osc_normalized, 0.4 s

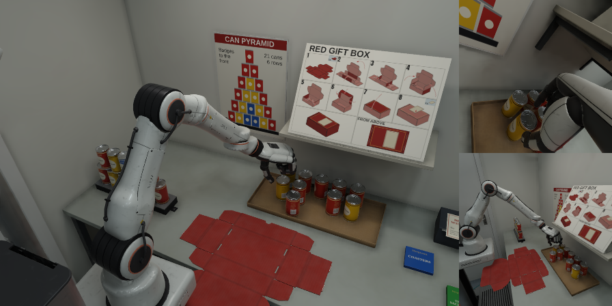R 714 -193 122, 12 -14 -98, 66 -73 18, 41, tips 21 23 176, 21 110 178, 9 62 105, -14 57 94, -31 55 85. Base. Camera -332 -517 1011, 72 38 -58, 42 -90 -6

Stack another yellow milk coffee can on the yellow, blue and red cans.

[0.015, -0.014, -0.105, 0.000, -0.012, 0.000, 0.39, 0.000, 0.000, 0.000, 0.000, 0.000, 0.000, 0.000, 0.000, 0.000, 0.000, 0.000, 0.000, 0.000, 0.000, 0.000, 0.000, 0.000, 0.000]
